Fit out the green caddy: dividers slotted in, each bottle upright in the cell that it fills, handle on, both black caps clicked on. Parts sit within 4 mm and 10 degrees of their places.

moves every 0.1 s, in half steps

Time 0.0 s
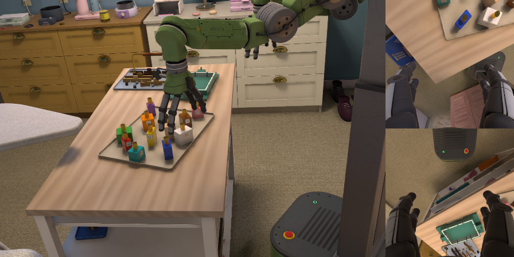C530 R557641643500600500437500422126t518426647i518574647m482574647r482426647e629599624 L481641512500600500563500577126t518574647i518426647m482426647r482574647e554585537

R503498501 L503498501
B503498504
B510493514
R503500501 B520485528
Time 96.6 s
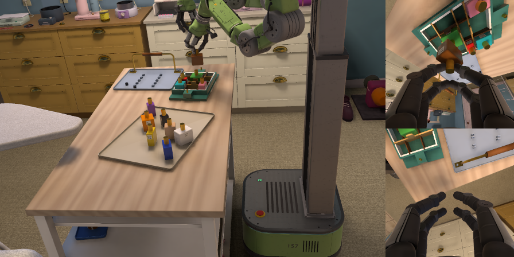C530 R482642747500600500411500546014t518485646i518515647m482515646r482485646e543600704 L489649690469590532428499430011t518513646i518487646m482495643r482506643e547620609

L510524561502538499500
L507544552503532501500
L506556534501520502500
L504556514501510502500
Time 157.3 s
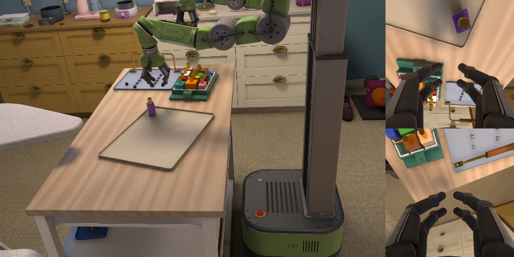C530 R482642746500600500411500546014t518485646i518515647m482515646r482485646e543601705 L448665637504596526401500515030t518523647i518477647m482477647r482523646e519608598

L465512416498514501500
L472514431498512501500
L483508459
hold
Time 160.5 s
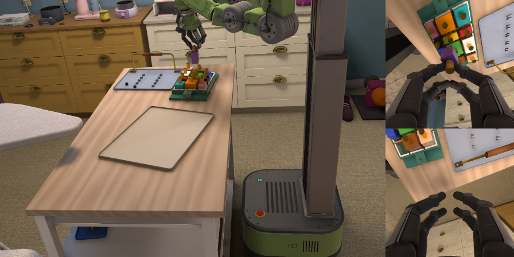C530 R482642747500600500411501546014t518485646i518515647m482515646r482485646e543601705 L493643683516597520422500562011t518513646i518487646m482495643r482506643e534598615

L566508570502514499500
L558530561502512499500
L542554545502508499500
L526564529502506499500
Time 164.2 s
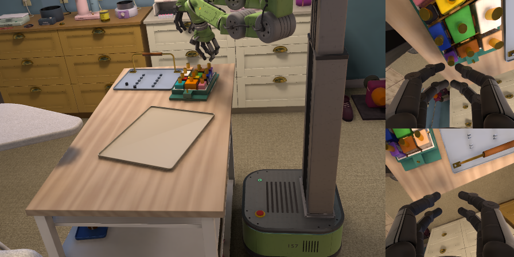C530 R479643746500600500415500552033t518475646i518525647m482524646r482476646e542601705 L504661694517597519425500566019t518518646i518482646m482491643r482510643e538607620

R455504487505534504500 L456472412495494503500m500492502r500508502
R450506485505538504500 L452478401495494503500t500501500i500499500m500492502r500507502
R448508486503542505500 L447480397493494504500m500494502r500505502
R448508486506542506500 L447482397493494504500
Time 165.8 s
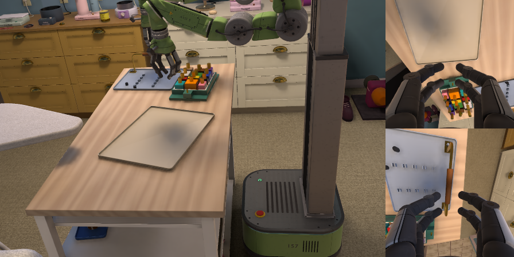C530 R437651737503599516510484598033t518475646i518525647m482524646r482476646e509587703 L463647615504600506414500551022t518519646i518481646m482481646r482519647e533603592

R472540500504524502500 L448482398493494504500
R491550508 L449482400493494504500
R504540507 L457484409493494504500
R505514504501500502500 L463484424494494506500
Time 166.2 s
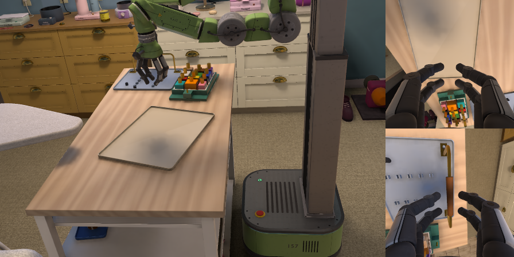C530 R433660738504598517521483596033t518475646i518525647m482524646r482476646e504587704 L452644595502600502412500547022t518519646i518481646m482481646r482519647e526601587

L481490455
L494496482
hold
hold
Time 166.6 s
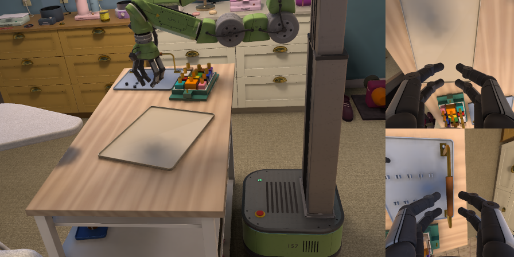C530 R433660738504598517521482596033t518475646i518525647m482524646r482476646e504587704 L449642589500600501411500546022t518519646i518481646m482481646r482519647e524601586

Re496520500 Le489516502
Re496520500
R503498498
hold
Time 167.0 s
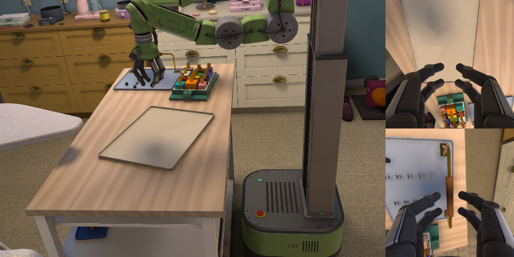C530 R433660738504598517521482596033t518475646i518525647m482524646r482476646e504589704 L449643589500600500411500546022t518519646i518481646m482481646r482519647e523603586

R504504500t500504500i500495500m500495500r500504500
R505516504
R506526506t500504500i500495500r500504500
R505532504t500504500i500495500m500495500r500504500
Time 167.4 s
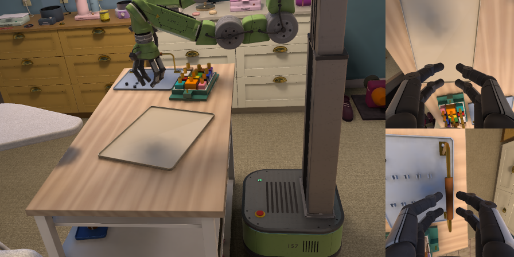C530 R433663739504598517521482596025t518479646i518520647m482520646r482479646e504590705 L449643589500600500411500546022t518519646i518481646m482481646r482519647e524603586

R504526502t500504500i500495500m500495500r500504500
R503514501t500504500i500495500r500504500
Rt500504500i500495500m500495500r500504500
Rt500504500i500495500m500495500r500504500
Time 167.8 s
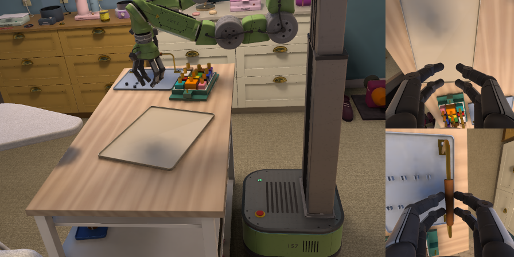C530 R433667739504598517521482596015t518484646i518515647m482515647r482484646e503590705 L449643589500600500411500546022t518519646i518481646m482481646r482519647e524603586

Rt500502500i500494500m500495500r500504500
Rt500501500i500497499m500498499r500501500
R505498497t500510496i500484493m500485493r500515494
R507498496t500520490i500471483m500472484r500528485 L502498499
Rt500527485i500463476m500464477r500537477
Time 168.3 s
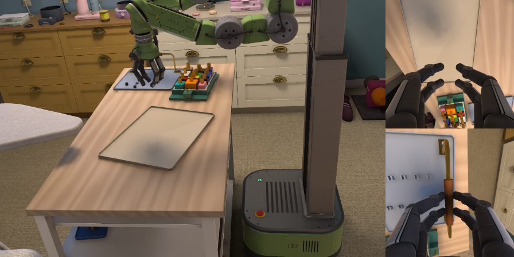C530 R433667739504598517521482596010t518486646i518512646m482512646r482486646e504591705 L449643589500600500411500546022t518519646i518481646m482481646r482519647e523603586

Ri500464478m500465479
Ri500465478r500535479
hold
R503492498t500525487
R505470497e503502498
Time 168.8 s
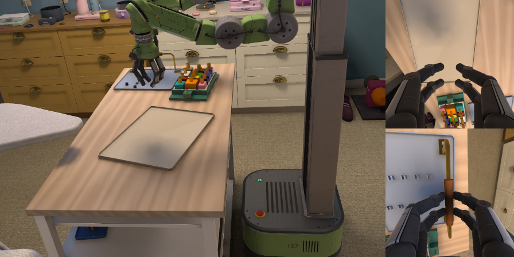C530 R434667739504598517521482596010t518486646i518512646m482512645r482486646e504591705 L449642589500600500411500546022t518519646i518481646m482481646r482519647e524603586

R509446492500496500500e510502494
R524438474500482500500
R541446455500468500500
R555464443499460498500
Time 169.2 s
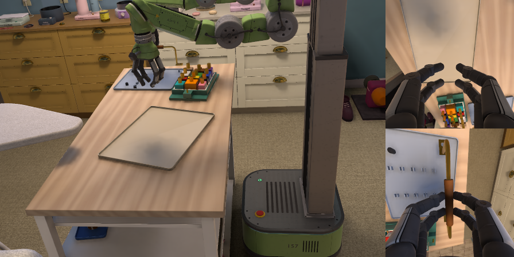C530 R436658736502598518513482598010t518486646i518512646m482512645r482486646e511595701 L449642589500600500411500546022t518519646i518481646m482481646r482519647e524603586

R555470443499458498500
R555480443499456498500
R552484442499458498500
R552486442499458498500
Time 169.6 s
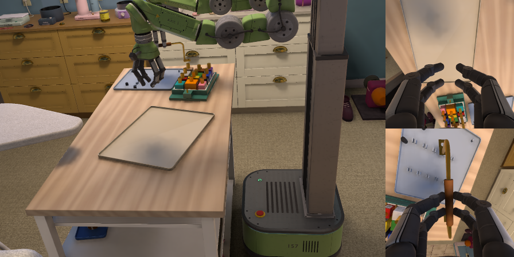C530 R447652724496598517484482597010t518486646i518512646m482512645r482486646e525603694 L449642589500600500411500546022t518519646i518481646m482481646r482519647e523603586

R552486442499458498500
R553486444499458498500
R553486444499458498500
R553486444499458498500
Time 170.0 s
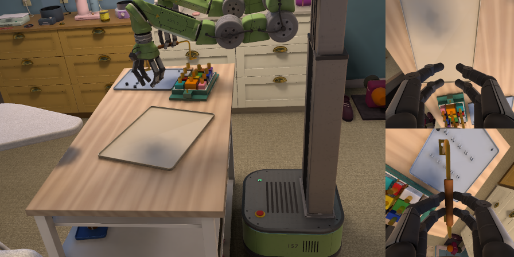C530 R458649711491598516453482586010t518486646i518512646m482512645r482486646e538607689 L449642589500600500411500546022t518519646i518481646m482481646r482519647e523603586

R553486444501458497500
R550486443499458498500
R550486443499458498500
R553486444499458498500
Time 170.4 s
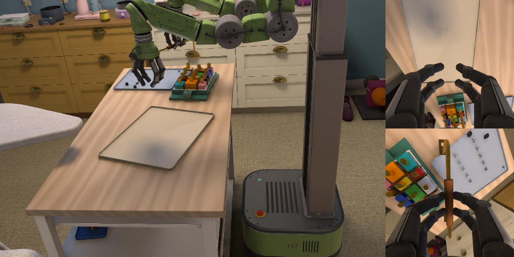C530 R469646700487598513430482569010t518486646i518512646m482512645r482486646e550609685 L449642589500600500411500546022t518519646i518481646m482481646r482519647e523603586

R552486442499456498500e549512488
R553490444499456498500
R553494444499458498500
R551504445499458498500m500467480
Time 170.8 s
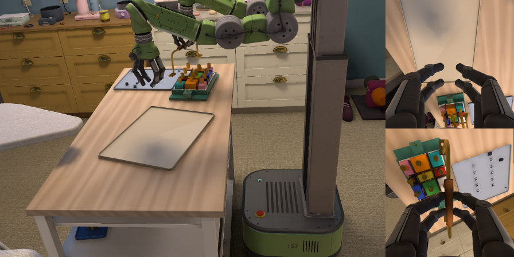C530 R479644689484598509413482545010t518486646i518512646m482512645r482486646e561612683 L449642589500600500411500546022t518519646i518481646m482481646r482519647e523603586

R548520447499460498500
R537542460499470498500
R524552477499482498500
R510538490
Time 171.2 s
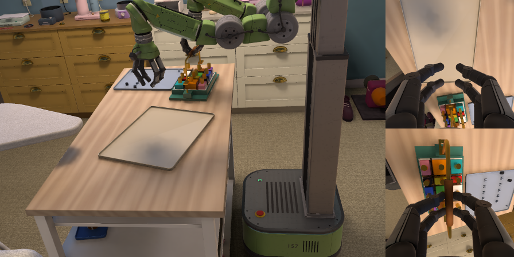C530 R486651680483598505405482525010t518486646i518512646m482512645r482486646e569616682 L450642589500600500411500546022t518519646i518481646m482481646r482519647e523603586

R503514498
Re498510501
R503498501
hold
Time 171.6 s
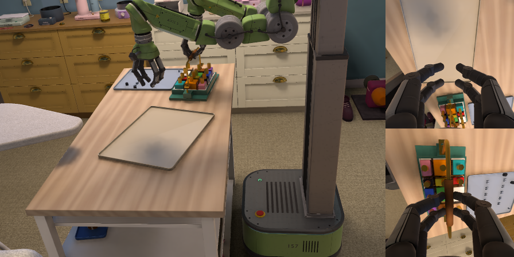C530 R486653680483598505405483524010t518486646i518512646m482512645r482486646e570617682 L449643589500600500411500546022t518519646i518481646m482481646r482519647e523603586

hold
hold
hold
R501500502
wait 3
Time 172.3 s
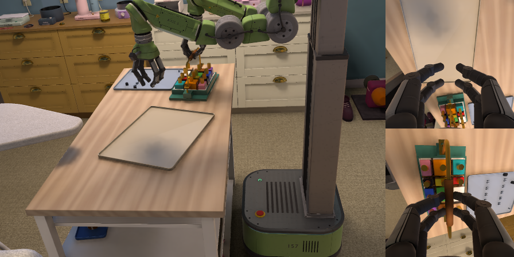C530 R486653680483598504405483525010t518486646i518512646m482512645r482486646e569617682 L449642589500600500411500546022t518519646i518481646m482481646r482519647e523603586

R500504500
R497510499499498498500
R497516499
R500520500
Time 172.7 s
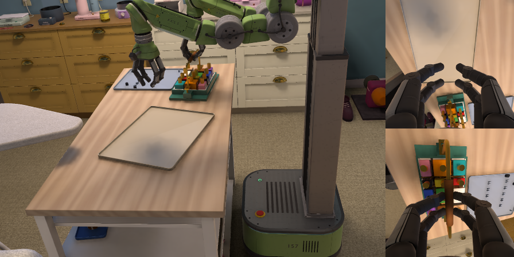C530 R486655680484599504404484524010t518486646i518512646m482512645r482486646e569618682 L449642589500600500411500546022t518519646i518481646m482481646r482519647e523603586

R503522501
R503522501
R503514501
hold
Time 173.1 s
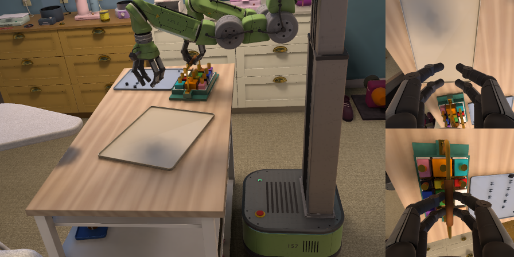C530 R486659680484599504404484524010t518486646i518512646m482512645r482486646e570620682 L449642589500600500411500546022t518519646i518481646m482481646r482519647e523603586

Re500510500
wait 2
Rt500519490i500472485m500474487r500528485
R502498499t500507497i500490496m500491496r500510496
Rt500499500i500501500m500501500r500499500
R502498499t500499500i500501500m500501500r500499500
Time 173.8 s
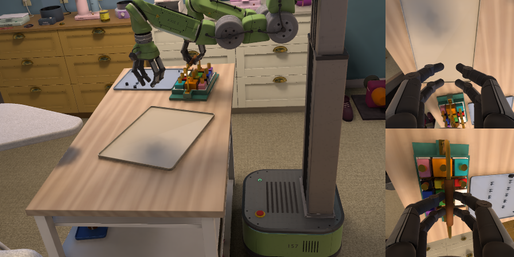C530 R486659680484599504404484524013t518485646i518514647m482514646r482484646e569620682 L449642589500600500411500546022t518519646i518481646m482481646r482519647e523603586

Rt500498500i500501500m500501500r500499500
R503492501t500498500i500501500m500501500r500498500
R503472501t500494500i500507500m500506500r500495500
R496452500t500493500i500509500m500509500r500492500
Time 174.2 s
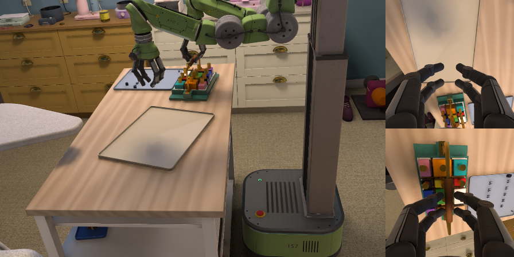C530 R486656680484599504404483524022t518480646i518518647m482517646r482481646e569619682 L449642589500600500411500546022t518519646i518481646m482481646r482519647e523603586

R462452499r500494500
R426460499
R405470500
R408478498
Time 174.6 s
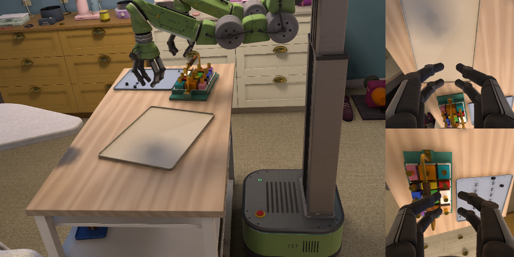C530 R471648680485599504404484524032t518476646i518524647m482524646r482476646e555614681 L449643589500600500411500546022t518519646i518481646m482481646r482519647e523603586

R443488498
R481494499
hold
hold
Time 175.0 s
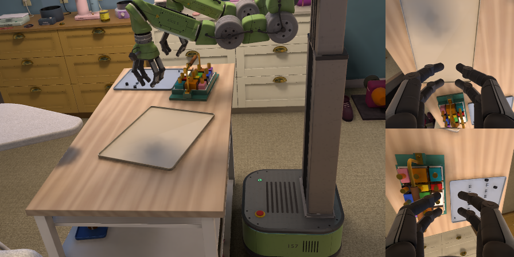C530 R466647680484599504404484524032t518476646i518524647m482524646r482476646e548612681 L449642589500600500411500546022t518519646i518481646m482481646r482519647e523603586

hold
hold
R498502501
R498502501
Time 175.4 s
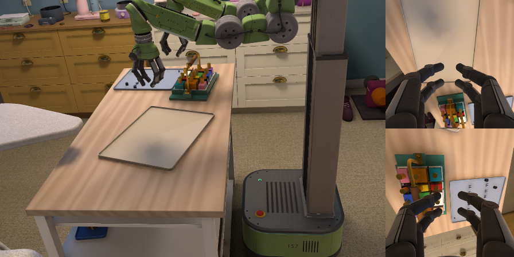C530 R466648680484599504404484524032t518476646i518524647m482524646r482476646e548612681 L449643589500600500411500546022t518519646i518481646m482481646r482519647e523603586

hold
hold
hold
hold
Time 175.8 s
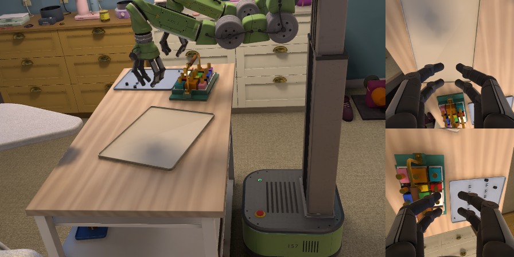C530 R466648680484599504404484524032t518476646i518524647m482524646r482476646e548612681 L449642589500600500411500546022t518519646i518481646m482481646r482519647e523603586

B499499502
B498498507
B496495516
B493492525
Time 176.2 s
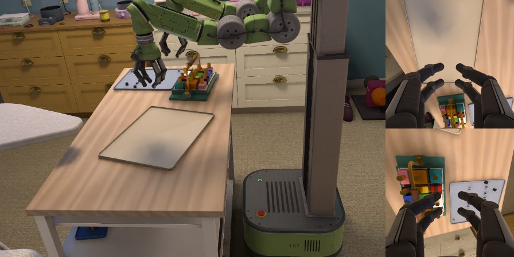C530 R465648677484599503404484521032t518476646i518524647m482524646r482476646e548612681 L452643586500600500410500543022t518519646i518481646m482481646r482519647e525603585

B491489534
B489486542
B487484549
B485482556
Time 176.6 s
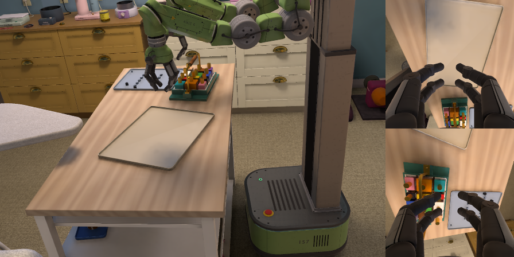C530 R466648669484599502402484511032t518476646i518524647m482524646r482476646e548612681 L462642576500600500406500534022t518519646i518481646m482481646r482519647e536603583

B484479563
Re497510499 B482477569
B481475575
B480474579
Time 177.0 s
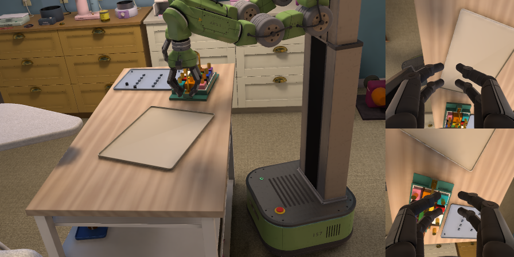C530 R470648651484599498402484489032t518476646i518524647m482524646r482476646e547613681 L486643560500600500401500512022t518519646i518481646m482481646r482519647e554603583

B479472582
B478472584
B478471587
B478471588
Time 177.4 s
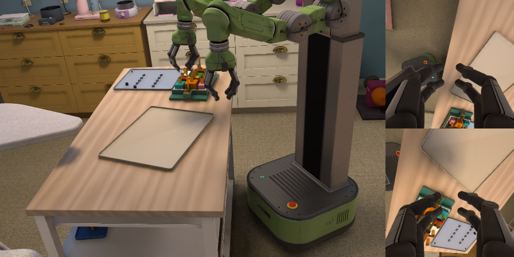C530 R478648632485599494408484466032t518476646i518524647m482524646r482476646e546613680 L516642548499600500401499488022t518519646i518481646m482481646r482519647e576603586

B478470588
B478471587
B479471586
B479472584
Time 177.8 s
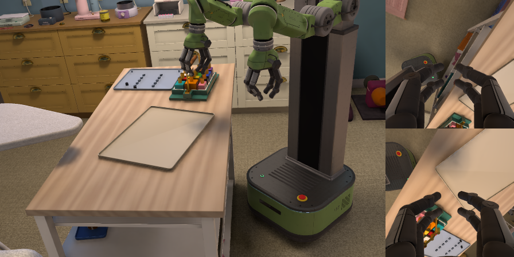C530 R491648616486599491419484444032t518476646i518524647m482524646r482476646e545613679 L549642544499600500407499464022t518519646i518481646m482481646r482519647e597603596

B480474579
B481475574
B482477569
B484479564
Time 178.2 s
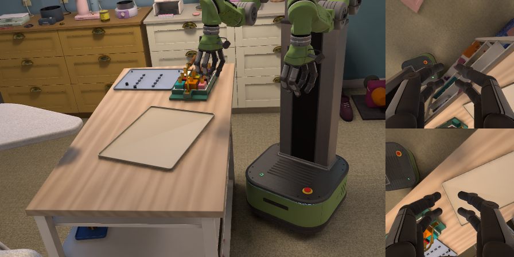C530 R503648607488599488431484430032t518476646i518524647m482524646r482476646e544613678 L573642546499600500415499447022t518519646i518481646m482481646r482519647e613603608

B485481558
B487483551
B488486543
B491489535
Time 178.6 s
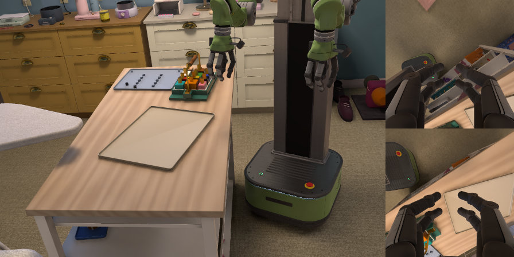C530 R515648600491599487443484420032t518476646i518524647m482524646r482476646e544613677 L594642552499600500425500434022t518519646i518481646m482481646r482519647e623603619

B493492526
B496495518
B498497509
hold
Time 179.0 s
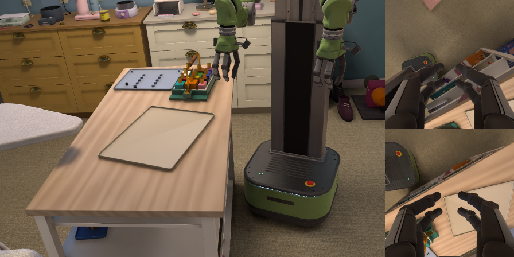C530 R518648599491599486446484417032t518476646i518524647m482524646r482476646e544613677 L599642554499600500428500431022t518519646i518481646m482481646r482519647e626603623

hold
hold
hold
R473506529501498502500
